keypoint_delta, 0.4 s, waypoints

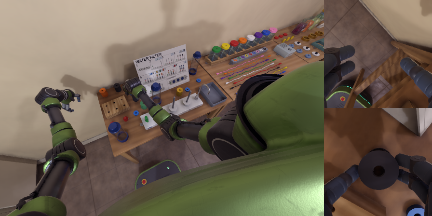R -211 776 560, 9 97 22, 92 0 -39, 44, tips 0 -31 146, 12 30 147, -12 30 147. L -607 731 447, -23 97 9, 38 0 92, 61, tips 0 39 146, 12 -38 146, -12 -39 146. Base. Camera 830, 0 87 50, 100 0 0

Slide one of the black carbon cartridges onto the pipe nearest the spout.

R517449495519502489485502497t500516495i500487497m500488497 L500500500502500504498500496t500500500i500500500m500500500 B500500500
